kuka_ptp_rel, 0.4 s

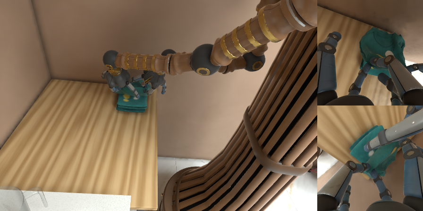R joints -16 -16 6 110 -19 -74 87, 514 -275 147, 37 -28 -89, 21 -90 37, 5, tips 0 -13 177, 116 0 177, 0 11 176, -116 0 177. L joints -54 37 51 50 3 -70 76, 655 -256 148, 1 -52 -85, -36 -80 48, 2, tips 0 13 177, 116 0 177, 0 -9 174, -116 0 177. Torso joints 680. Camera 415 692 827, 1 -77 -63, -99 -10 12

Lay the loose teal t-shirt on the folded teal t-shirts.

R: PTP_REL {A1 0.07, A2 -0.18, A3 -0.50, A4 -1.19, A5 0.70, A6 1.45, A7 1.04}
R: GRIP(0.0)
L: PTP_REL {A1 0.36, A2 -0.64, A3 -0.24, A4 -0.85, A5 -0.34, A6 1.39, A7 -0.49}
L: GRIP(0.0)
